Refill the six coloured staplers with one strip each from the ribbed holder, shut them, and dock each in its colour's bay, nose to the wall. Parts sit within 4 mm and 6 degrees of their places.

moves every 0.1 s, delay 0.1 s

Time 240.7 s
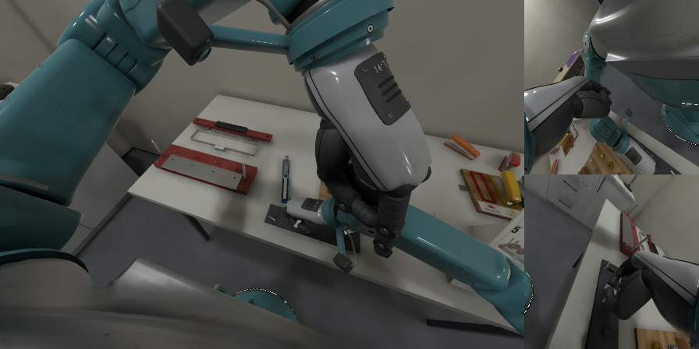C553 R522609296500600501422499562000t518535606i519555608m507544568e605576248 L518545277501600501428500569000t524419590i521391623m506456574e444524325

R545478503500501500500 L510528514501482498500
R549481503500502500500m500500497 L509529514500482498500
R549480503499502500500 L509528514500482498500
R546475503499503500500 L509528513501482499500e492506501
R542468504500504500500m500501498 L510528513501482499500e494506501
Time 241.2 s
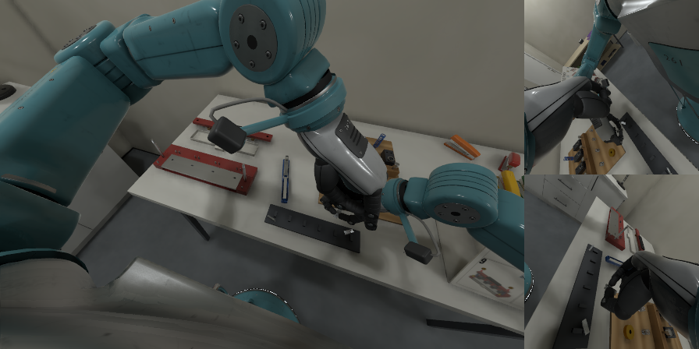C553 R547596297499600500424499565000t518535606i519555608m507544565e619563235 L523560284503600502409502541000t524419590i521391623m506456574e438529326

R533461503500505500500 L510528514500482498500e497508500
R524455502499506500500 L509528514500482498500
R514450501499507499500 L509528514500482498500
R505448499500508499500 L509528514500482498500
R495448495500508500500 L509528514501482498500
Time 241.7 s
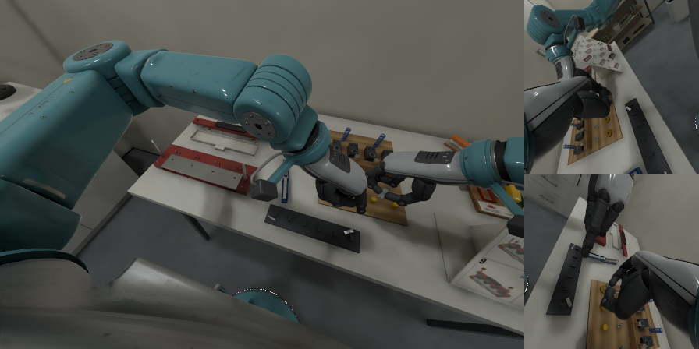C553 R559572298500600501432499574000t518535606i519555608m507545563e623550234 L528576292505600503400504508000t524419590i521391623m506456574e438535326

R487450491499508500500e497474521 L509528514501482498500
R479456486499507500500e495473523 L510528513500482498500
R471463481500506500500 L509527513500483498500
R465471476500504500500 L507523511500486499500
R462478473500503500500 L505517508500489499500
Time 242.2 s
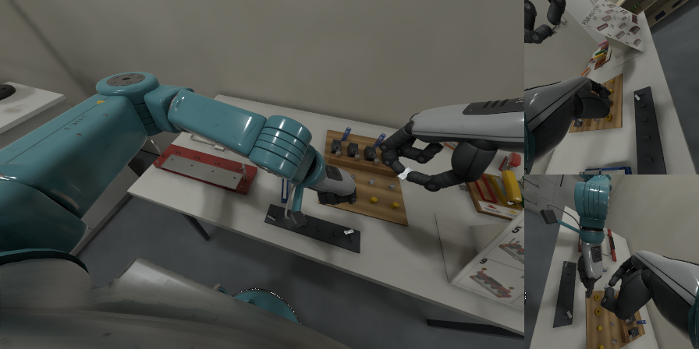C553 R546549289500600500442500581000t518535606i519555608m507545563e620536247 L533590299506600504403507477000t524419590i521391623m506456574e441546326

R468484477 L503509504
R476490483499501500500
R487495491
hold
R500500500500500501500
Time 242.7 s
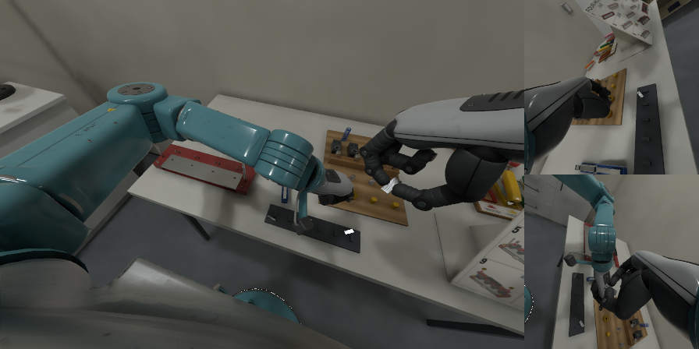C553 R535544281501600500443500582000t518535606i519555608m507545563e614528255 L534592300507600505404508472000t524419590i521391623m506456574e442548325

hold
hold
B501497506
L500500501500499500500 B503491515
B505484526
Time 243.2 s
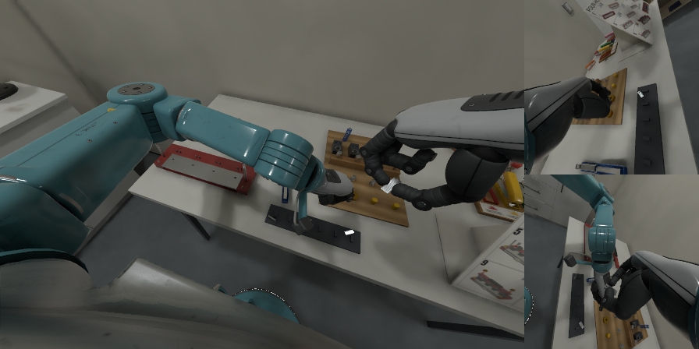C553 R535544281500600500444500583000t518535606i519555608m507545563e615529255 L534592300507600505405508471000t524419590i521391623m506456574e443548325

B508478537
B510473546
B512469554
B513465562
B515462568
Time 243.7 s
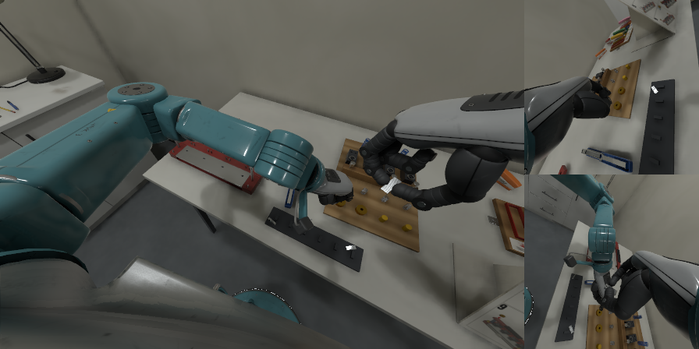C553 R535544281500600500443500583000t518535606i519555608m507545563e615529255 L534592300507600505405508471000t524419590i521391623m506456574e442548325

B516459572
B517457574
B517457576
B518457576
B517458574
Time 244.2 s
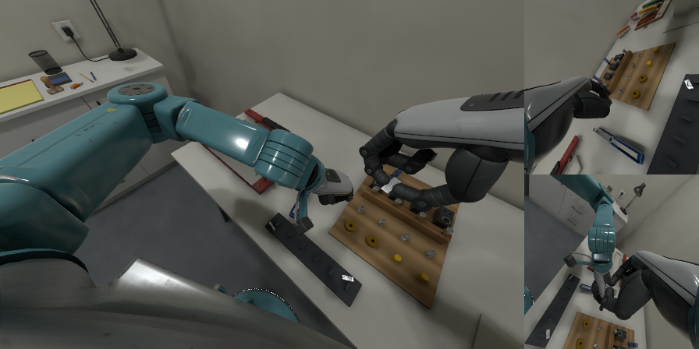C553 R535544281500600500443500582000t518535606i519555608m507545563e615529255 L534592300507600505405508471000t524419590i521391623m506456574e442548326

B516460571
B515462566
B513466560
B511470553
B509475544
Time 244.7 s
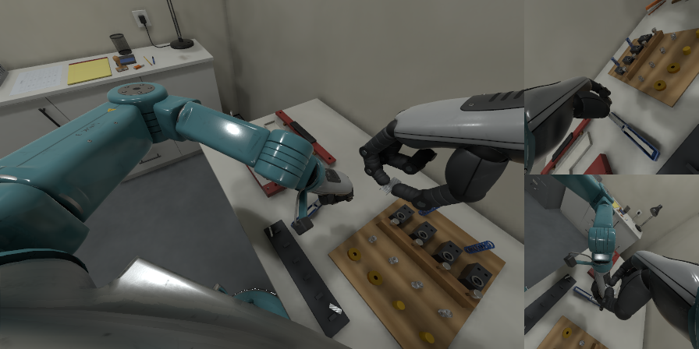C553 R535544281500600500443500582000t518535606i519555608m507545563e614529255 L534592300507600505405508471000t524419590i521391623m506456574e442548325

Ri501495497 B507480535
B505486525
B503492514
hold
hold
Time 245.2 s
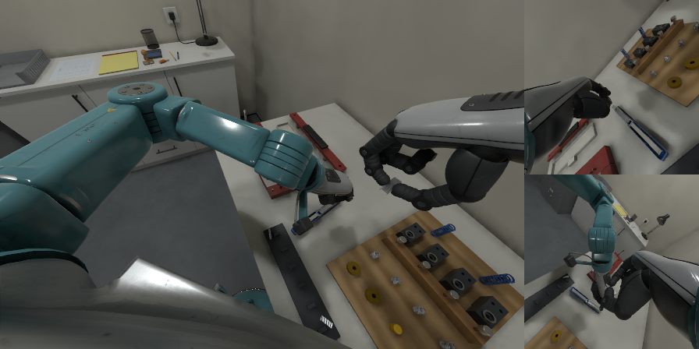C553 R535544281500600500443500582000t518535606i519555608m507545563e614529255 L534592300507600505405508471000t524419590i521391623m506456574e442548325

R503509505 L491493505 B500500500
R508520512 L482485510500499500500
R512531520 L472476515500498500500
R515538524 L465471519500498500500
R516542525 L463468522500496500500
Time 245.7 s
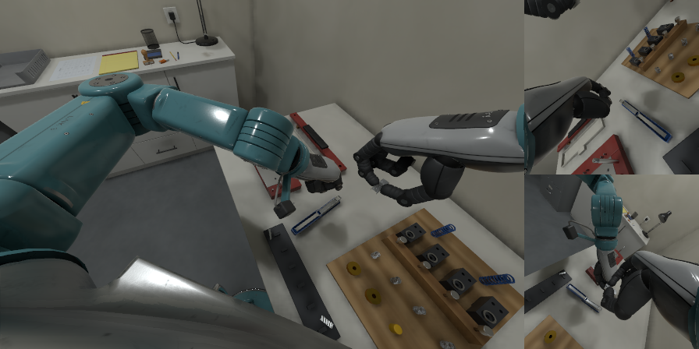C553 R540556289500600500443500582000t518535606i519555608m507545563e617539251 L523583306507600505405508469000t524419590i521391623m506456574e429542325

R516542526 L466470521499494499500
R516542526 L479481517499489499500e477486495
R517543526 L495495511499485499500
R517543526 L513515503500486499500
R517542526 L526532497500490499500
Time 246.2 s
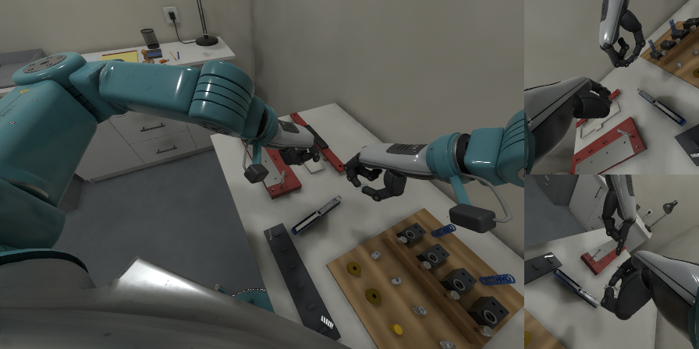C553 R549579303500600500443500582000t518535606i519555608m507545563e619553243 L516577313509599506414510451000t524419590i521391623m506456574e422538324

R516542526 L532540492500494500500
R516542527 L533542490500497500500
R516542526 L533542489500498499500e537527497
R516540525 L531541490e534525495
R512532520 L525533491501499500500
